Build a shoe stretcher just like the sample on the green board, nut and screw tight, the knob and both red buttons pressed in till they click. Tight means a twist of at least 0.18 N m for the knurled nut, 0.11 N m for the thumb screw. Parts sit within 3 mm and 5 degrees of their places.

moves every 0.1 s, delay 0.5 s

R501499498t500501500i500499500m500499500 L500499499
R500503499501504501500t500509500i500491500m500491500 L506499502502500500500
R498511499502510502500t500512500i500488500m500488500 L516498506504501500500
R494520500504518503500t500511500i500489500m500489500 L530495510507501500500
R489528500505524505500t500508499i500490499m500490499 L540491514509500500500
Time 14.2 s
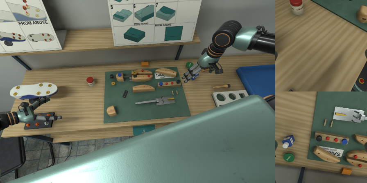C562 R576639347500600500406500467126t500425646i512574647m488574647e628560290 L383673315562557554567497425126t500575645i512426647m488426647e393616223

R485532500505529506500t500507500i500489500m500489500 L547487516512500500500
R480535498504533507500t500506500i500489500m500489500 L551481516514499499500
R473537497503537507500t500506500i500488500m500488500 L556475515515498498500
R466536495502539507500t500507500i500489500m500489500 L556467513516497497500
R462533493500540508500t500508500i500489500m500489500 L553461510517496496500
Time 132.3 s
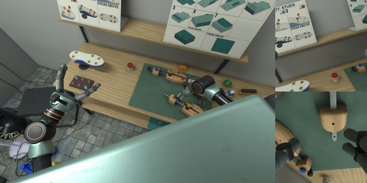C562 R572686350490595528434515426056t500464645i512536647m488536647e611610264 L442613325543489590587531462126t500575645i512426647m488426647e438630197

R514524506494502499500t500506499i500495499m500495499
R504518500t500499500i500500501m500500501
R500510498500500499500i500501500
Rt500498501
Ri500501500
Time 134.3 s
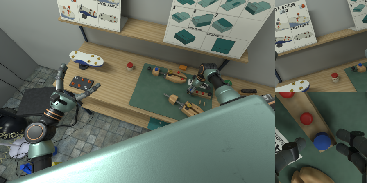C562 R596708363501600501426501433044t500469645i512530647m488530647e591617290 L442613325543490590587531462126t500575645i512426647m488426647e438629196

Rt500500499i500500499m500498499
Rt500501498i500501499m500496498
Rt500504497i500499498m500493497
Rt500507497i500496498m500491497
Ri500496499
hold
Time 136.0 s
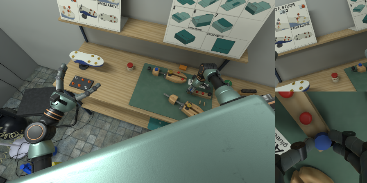C562 R596707363501600501426501433019t500483644i512518646m488521646e592617290 L442613325543490590587531462126t500575645i512426647m488426647e438629196

R447491474499480499500t500506498i500494499m500497499
R447492476500480500500t500507498i500493498m500496499
R454493478500483500500
R464495482499487500500t500508498i500492498m500495499
R477500488499492500500
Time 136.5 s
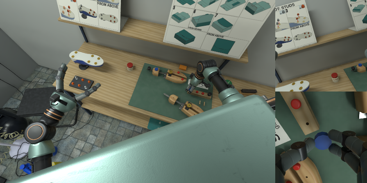C562 R584696358501600501441501419019t500483644i512518646m488519646e595618281 L442613325543490590587531462126t500575645i512426647m488426647e438629196

R489504494500496500500
R496504497500498500500
hold
hold
hold
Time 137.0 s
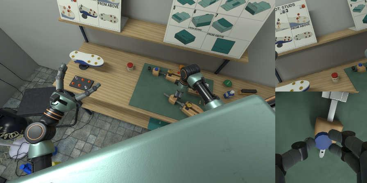C562 R563694348502600501465501406018t500484645i512518646m488518646e586625273 L442613325543489590587531462126t500575645i512426647m488426647e438630196

R500499499
R500501500500500502500
R500503500500500503500
R501504500500500503500
R501505500500500503500
R500505499
R499504499
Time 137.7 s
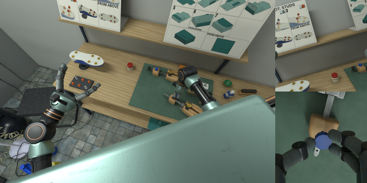C562 R562695347502600501467501406018t500484645i512518646m488518646e585626272 L442613325543490590587531462126t500575645i512426647m488426647e438630196

R499504499
R500499499
hold
hold
hold
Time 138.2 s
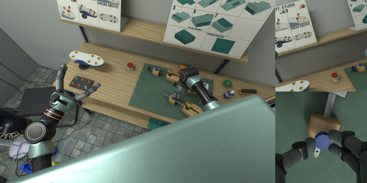C562 R562698348497600500467499406017t500484645i512518646m488518646e586626272 L442613325543490590587531462126t500575645i512426647m488426647e438629196

hold
hold
hold
R500500499
Rt500507497m500496499
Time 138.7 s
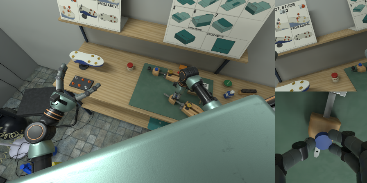C562 R562698348497600500467499406017t500484645i512518646m488518646e586626273 L442613325543490590587531462126t500575645i512426647m488426647e438630196

hold
hold
hold
hold
R500499499
R500498500
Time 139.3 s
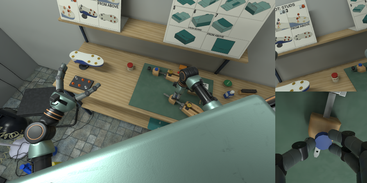C562 R562698348497600500467499406017t500484645i512518646m488519646e586626273 L442613325543490590587531462126t500575645i512426647m488426647e438630197

R501497500
R501498499
hold
R500500498
R500501499
hold
R500501499
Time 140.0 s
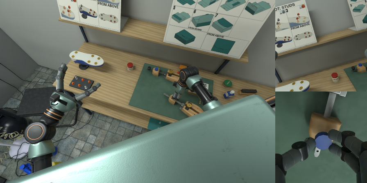C562 R562698348497600500467499406018t500484645i512518646m488519646e586625273 L442613325543490590587531462126t500575645i512426647m488426647e438630196

R500501499
R499500499
R499499498
R500499498
R501500498
hold
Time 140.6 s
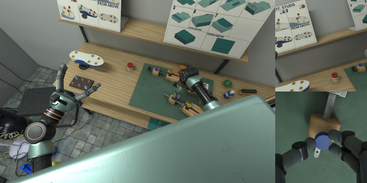C562 R562698348497600500467499406017t500484644i512518646m488519646e586625273 L442613325543490590587531462126t500575645i512426647m488426647e438630197

R500501499
hold
R499500498
R499499499
R499500500i500492497m500497499
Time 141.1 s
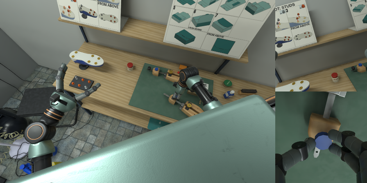C562 R562698348497600500467499406017t500484644i512518646m488519646e586625272 L442613325543490590587531462126t500575645i512426647m488426647e438630196

hold
R500501499
hold
hold
R499500500
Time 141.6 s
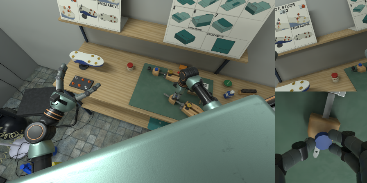C562 R562698348497600500467499406017t500484644i512518646m488519646e586626273 L442613325543490590587531462126t500575645i512426647m488426647e438630196

R499499500
R500500499
hold
Rt500506498i500493498m500497500
R500501499t500507497i500492497
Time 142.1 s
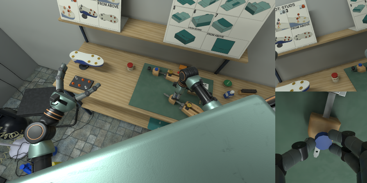C562 R562698348497600500467499406017t500484644i512518646m488519646e586626273 L442613325543490590587531462126t500575645i512426647m488426647e438630197

R500500500
R500499501m500496499
R501499500
Rt500506498i500492498
R500500499t500504498i500494498m500498499
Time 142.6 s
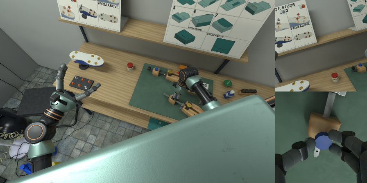C562 R562698348497600500467499406018t500484644i512518646m488519647e586626273 L442613325543490590587531462126t500575645i512426647m488426647e438630197

R500501499
hold
R500501499t500506498i500493498m500497499
Rt500507498
Ri500492498
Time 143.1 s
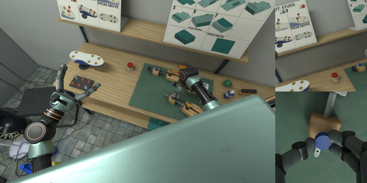C562 R562698348497600500467499406018t500484644i512518646m488519647e586626273 L442613325543490590587531462126t500575645i512426647m488426647e438630196

R500501499t500507498m500496500
hold
hold
hold
R500501499
hold
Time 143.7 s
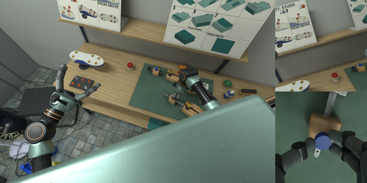C562 R562698348497600500467499406017t500484644i512518646m488519646e586626273 L442613325543490590587531462126t500575645i512426647m488426647e438630197

R500500499
hold
R500501499
R501501499
R501500499
R503499500
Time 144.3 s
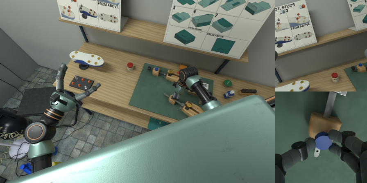C562 R562698348497600500467499406017t500484644i512518646m488519647e585626273 L442613325543490590587531462126t500575645i512426647m488426647e438630197

R502499499
R501499499
R501498498
R501498498
R500500498
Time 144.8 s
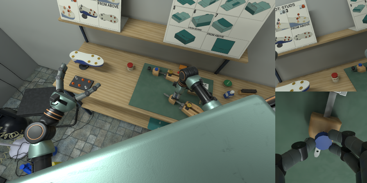C562 R562698348497600500467499406018t500484644i512518646m488519647e586626273 L442613325543490590587531462126t500575645i512426647m488426647e438630197

hold
R499501499
hold
hold
hold
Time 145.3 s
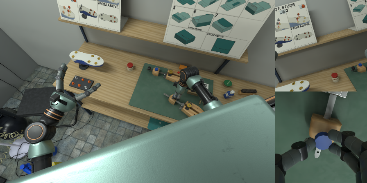C562 R563698348497600500467499406018t500483644i512518646m488519647e586625273 L442613325543490590587531462126t500575645i512426647m488426647e438630196

R500499498
hold
R501499497
R499498497
hold
R499499498
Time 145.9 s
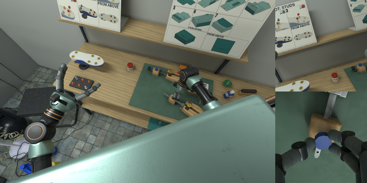C562 R562698348497600500467499406018t500483644i512518646m488519647e586625273 L442613325543490590587531462126t500575645i512426647m488426647e438630197

R500500499
R500501499
R500501500
R500501499
R500501499
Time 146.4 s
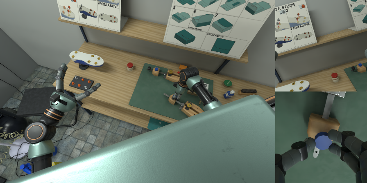C562 R562698347497600500467499406018t500483644i512518646m488519647e586625272 L442613325543490590587531462126t500575645i512426647m488426647e438630196

R500500499
R499499499
hold
R499498499t500505498i500494498m500497498
R498498500t500504499m500498499
R498499499
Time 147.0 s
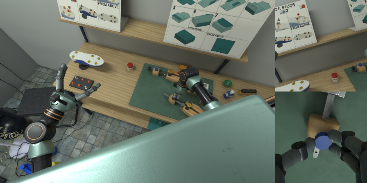C562 R562698348497600500467499406017t500484644i512518646m488519647e586625272 L442613325543490590587531462126t500575645i512426647m488426647e438630197

R499500499i500495498
Rt500505498
R501501499
R500501499
R500501499
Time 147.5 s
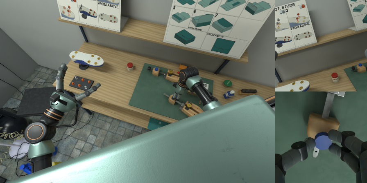C562 R562698347497600500467499406018t500483644i512518646m488519647e586626272 L442613325543490590587531462126t500575645i512426647m488426647e438630196

R500501499
hold
R500500499
R500501499
hold
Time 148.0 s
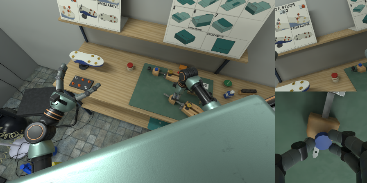C562 R562699347497600500467499406018t500483644i512518646m488519647e585626272 L442613325543490590587531462126t500575645i512426647m488426647e438630196

R500501499
hold
R500501499
hold
R500501499
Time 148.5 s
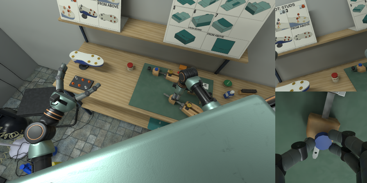C562 R562700347497600500467499406018t500483644i512518646m488519647e585626272 L442613325543490590587531462126t500575645i512426647m488426647e438630196

R500501499
R500501499
R500501499
hold
R500500499
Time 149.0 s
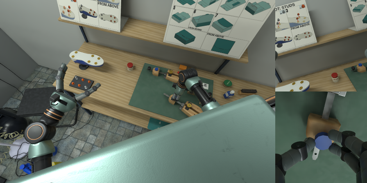C562 R562700347497600500467499406018t500483644i512518646m488519647e585626272 L442613325543490590587531462126t500575645i512426647m488426647e438630196

R500501499
hold
R500501499
hold
R500501499
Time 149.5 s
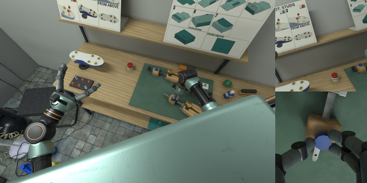C562 R562701347497600500467499406018t500483644i512518646m488519647e584626272 L442613325543490590587531462126t500575645i512426647m488426647e438630196

R499501499
R499501499
R500501499
R500502499t500507498i500495499m500497499
Ri500494499m500496499
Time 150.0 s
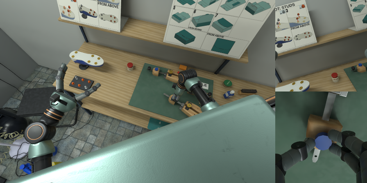C562 R562702347497600500467499406018t500483644i512518646m488519647e584626272 L442613325543490590587531462126t500575645i512426647m488426647e438630196

Rt500508498
hold
R500501498t500508497
R500500498
R500499499
hold
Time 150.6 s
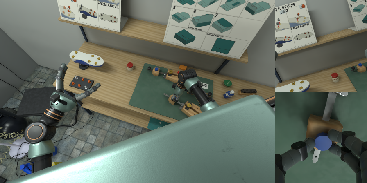C562 R562703348497600500467499406017t500484645i512518646m488519647e584626273 L442613325543490590587531462126t500575645i512426647m488426647e438630197

hold
R500500499
hold
R500500499500504500500t500509496i500491497m500493498
R500502499500524498500t500516493i500486495m500488496
R501505498500545497500t500521490i500482493m500484494
R501505498500556498500
R501504497500559499500m500484494
R501504497499562500500t500521490
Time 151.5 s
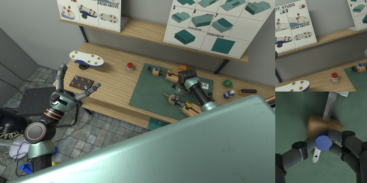C562 R562703348497600500466499406017t500484644i512518646m488519647e584626273 L442613325543490590587531462126t500575645i512426647m488426647e438630197

R501504497499562500500m500485495
R501504497500561500500
R500504497500561500500
R500504497500560500500
R499504497500561500500
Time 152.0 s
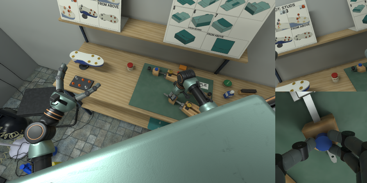C562 R562703348500600501408501461016t500484644i512517645m488517646e583627273 L442613325543489590587531462126t500575645i512426647m488426647e438630197

R499504497499561500500
R499504497499560500500
R499504498499560500500
R498504498500560500500
R498504498500561500500
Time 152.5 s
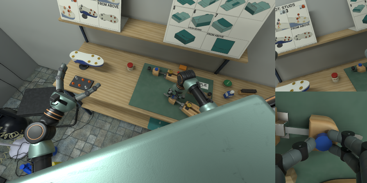C562 R562703347500600500422500562016t500485644i512517645m488518646e583627272 L442613325543489590587531462126t500575645i512426647m488426647e438630197

R498504499500560500500
R498504499499562501500
R499504500499562501500
R499504500499561500500
R499504500500560500500
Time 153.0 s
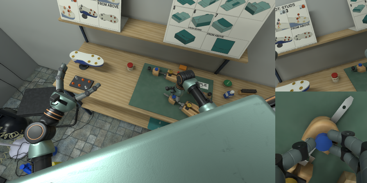C562 R561703347500600500516500599016t500485644i512517645m488518646e582627272 L442613325543489590587531462126t500575645i512426647m488426647e438630197

R499504500500561500500
R500504500500560501500
R500504500500557501500t500517492i500486495m500488496
R500501500500543501500t500507498i500494499m500495499
R500498499499521500500t500499500i500501500m500501500
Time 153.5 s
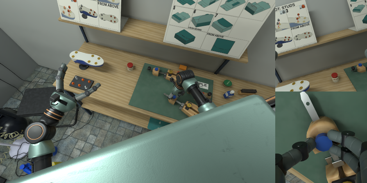C562 R560703347500600500594500533015t500485644i512517645m488518646e581628273 L442613325543489590587531462126t500575645i512426647m488426647e438630197

R500497498499488500500t500498500i500502500m500502500
R499498498500459500500t500497500i500503500m500503500
R499498497500444501500t500497500i500503500m500504500
R500499496500440500500
R501499497500441500500m500502500
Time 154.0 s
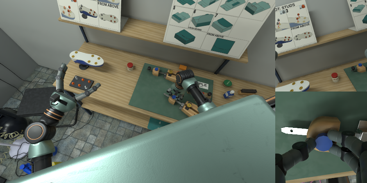C562 R561703348500600500585500447017t500484644i512518646m488518646e581627273 L442613325543489590587531462126t500575645i512426647m488426647e438630197

R500499498500441500500
R501499498500440500500
R501499498500440500500
R502499498500441500500
R502499498500440501500
